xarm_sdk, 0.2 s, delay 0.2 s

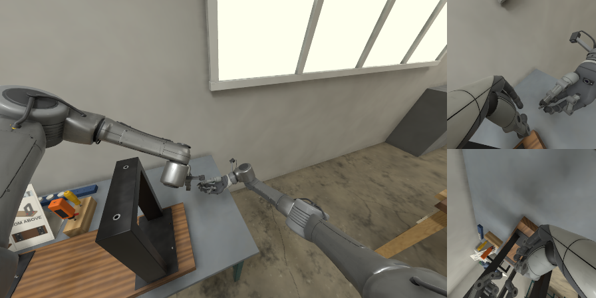R 627 90 891, -27 92 28, 1 30 -96, 1, tips 17 42 134, 26 58 136, 7 59 135, -11 45 62. L 609 144 927, 7 -1 -100, -99 -15 -7, 4, tips 17 -36 122, 18 -66 124, 7 -47 80, -11 -44 71. Base. Head -2 37. Camera 144 -2 1489, 79 -3 -61, -4 -100 0
right.set_servo_cartesian([626.8, 89.5, 891.2, -73.6, -5.2, 14.9])
right.set_gripper_position(4)
right.move_thumb(17.2, 41.9, 133.7)
right.move_index(26.2, 58.4, 136.0)
right.move_middle(6.8, 58.8, 135.4)
right.move_ring(-10.7, 45.3, 62.1)
left.set_servo_cartesian([608.9, 143.7, 927.3, -176.0, -1.4, -81.3])
left.set_gripper_position(36)
left.move_thumb(17.3, -35.8, 121.8)
left.move_index(18.2, -66.2, 124.2)
left.move_middle(6.9, -46.7, 79.7)
left.move_ring(-10.7, -43.7, 71.4)
base.move(0.0, 0.0, 0.0)
head.move(-2.0, 37.4)

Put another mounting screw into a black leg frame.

right.set_servo_cartesian([626.6, 89.6, 891.3, -73.6, -5.2, 14.9])
right.set_gripper_position(2)
right.move_thumb(17.8, 48.3, 132.3)
right.move_index(25.0, 55.1, 134.3)
right.move_middle(6.6, 55.8, 134.4)
right.move_ring(-10.7, 44.5, 62.8)
left.set_servo_cartesian([605.9, 150.4, 948.4, -176.3, -1.2, -81.1])
left.move_thumb(17.3, -35.8, 121.7)
left.move_index(18.1, -65.6, 124.1)
left.move_middle(6.8, -46.8, 80.0)
left.move_ring(-10.8, -43.7, 71.5)
